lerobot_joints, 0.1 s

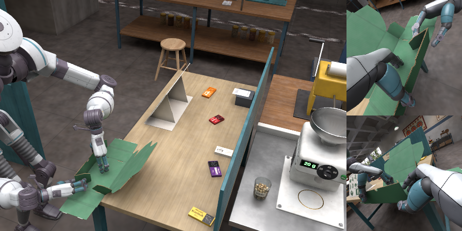R joints 13 12 9 116 82 -56 -3, 551 -131 807, 8 91 -41, 97 2 25, 42, tips 22 27 153, 29 89 155, 6 90 154. L joints 73 39 -63 121 47 -84 31, 568 35 820, -19 16 -97, -76 60 25, 116, tips 23 6 153, 30 -130 153, 6 -130 154. Torso joints 441. Base. Camera 1396 -1086 2135, -27 75 -60, 93 36 3
{"right_j1.pos": 12.6, "right_j2.pos": 12.2, "right_j3.pos": 8.7, "right_j4.pos": 116.4, "right_j5.pos": 82.1, "right_j6.pos": -55.9, "right_j7.pos": -2.8, "right_grip.pos": 35, "right_thumb_x.pos": 21.6, "right_thumb_y.pos": 26.8, "right_thumb_z.pos": 153.2, "right_index_x.pos": 29.4, "right_index_y.pos": 88.9, "right_index_z.pos": 154.7, "right_middle_x.pos": 5.9, "right_middle_y.pos": 89.5, "right_middle_z.pos": 154.4, "left_j1.pos": 72.8, "left_j2.pos": 38.6, "left_j3.pos": -63.1, "left_j4.pos": 121.2, "left_j5.pos": 47.1, "left_j6.pos": -84.3, "left_j7.pos": 31.2, "left_grip.pos": 98, "left_thumb_x.pos": 22.5, "left_thumb_y.pos": 6.4, "left_thumb_z.pos": 153.2, "left_index_x.pos": 29.9, "left_index_y.pos": -130.0, "left_index_z.pos": 153.5, "left_middle_x.pos": 5.9, "left_middle_y.pos": -130.4, "left_middle_z.pos": 154.1, "t1.pos": 441.4, "forward.pos": 0.0, "left.pos": 0.0, "turn_left.pos": 0.0}

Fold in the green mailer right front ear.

{"right_j1.pos": 12.7, "right_j2.pos": 13.8, "right_j3.pos": 5.3, "right_j4.pos": 116.7, "right_j5.pos": 80.9, "right_j6.pos": -52.2, "right_j7.pos": -1.3, "right_grip.pos": 36, "right_thumb_x.pos": 21.4, "right_thumb_y.pos": 26.6, "right_thumb_z.pos": 153.2, "right_index_x.pos": 29.5, "right_index_y.pos": 89.0, "right_index_z.pos": 154.8, "right_middle_x.pos": 5.9, "right_middle_y.pos": 89.1, "right_middle_z.pos": 154.4, "left_j1.pos": 73.1, "left_j2.pos": 38.1, "left_j3.pos": -63.5, "left_j4.pos": 119.8, "left_j5.pos": 48.2, "left_j6.pos": -85.4, "left_j7.pos": 31.0, "left_grip.pos": 100, "left_thumb_x.pos": 21.6, "left_thumb_y.pos": 6.9, "left_thumb_z.pos": 152.7, "left_index_x.pos": 29.8, "left_index_y.pos": -130.3, "left_index_z.pos": 153.2, "left_middle_x.pos": 3.8, "left_middle_y.pos": -138.0, "left_middle_z.pos": 153.9, "t1.pos": 440.8, "forward.pos": 0.0, "left.pos": -0.1, "turn_left.pos": 0.0}
